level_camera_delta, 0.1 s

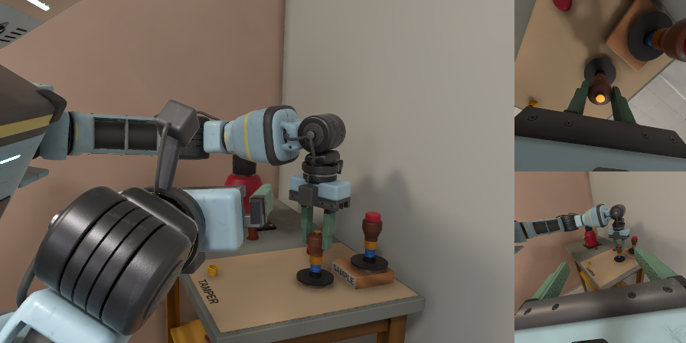R -47 137 473, 18 8 98, 98 -10 -17, 110. L 124 327 848, 1 100 -1, 72 -1 -70, 37. Base. Camera 416, 1 22 97, 100 -2 0

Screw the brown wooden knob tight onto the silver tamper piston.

R500500500 L500501502501503501488 B500500500
